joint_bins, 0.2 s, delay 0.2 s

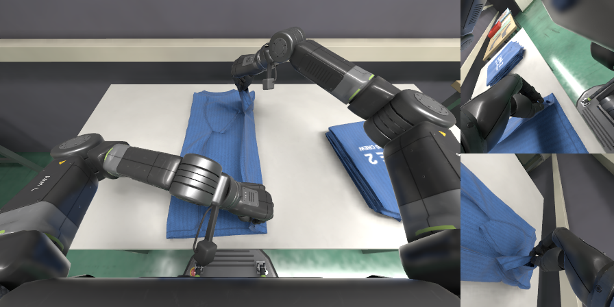R joints 86 24 -75 70 85 -53 -38, 650 -42 157, 37 -2 -93, 26 96 8, 0, tips 14 41 125, 24 50 126, 2 49 127, -13 47 122, -28 49 109. L joints 68 23 -81 139 58 -70 22, 204 -56 90, 0 -3 -100, 1 100 -3, 0, tips 15 -40 125, 21 -53 127, 5 -49 126, -12 -47 122, -28 -49 110. Torso joints 257. Base. Head 0 52. Camera 102 -1 534, 56 0 -83, 0 -100 0

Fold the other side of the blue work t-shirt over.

127 119 125 122 125 132 128 0 128 128 128 128 128 128 128 128 128 128 128 128 128 128 128 125 139 127 132 127 133 122 0 128 128 128 128 128 128 128 128 128 128 128 128 128 128 128 128 128 128 128 128 128
